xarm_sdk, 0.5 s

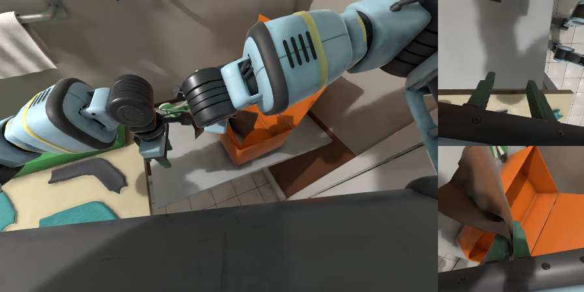R 494 -50 999, 63 -18 -75, 73 -20 66, 8. L 409 127 919, 1 0 -100, -100 -2 -1, 50. Base. Head -6 57. Camera 179 -7 1308, 54 -5 -84, -10 -99 0
right.set_servo_cartesian([493.7, -49.6, 998.5, 139.0, 0.3, 74.1])
right.set_gripper_position(60)
left.set_servo_cartesian([408.5, 126.9, 919.3, -179.6, 0.0, -88.8])
left.set_gripper_position(386)
base.move(0.0, 0.0, 0.0)
head.move(-5.8, 57.2)

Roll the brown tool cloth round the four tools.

right.set_servo_cartesian([493.5, -49.4, 998.9, 138.9, 0.3, 74.2])
right.set_gripper_position(53)
left.set_servo_cartesian([408.4, 127.0, 919.4, -179.5, -0.1, -88.8])
base.move(-0.1, -0.6, -0.3)
